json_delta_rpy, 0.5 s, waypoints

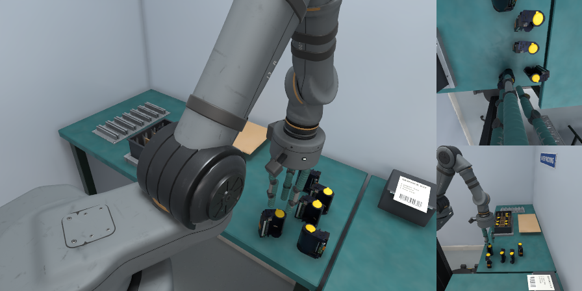R 482 -102 115, 0 1 -100, 63 -78 -1, 33. Base. Camera -7 -240 613, 68 45 -58, 57 -82 4

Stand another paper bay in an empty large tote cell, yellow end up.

{"arm": {"position": {"x": -0.8, "y": -2.4, "z": 0.0}, "rotation": {"roll": -0.6, "pitch": 0.2, "yaw": -0.2}}}
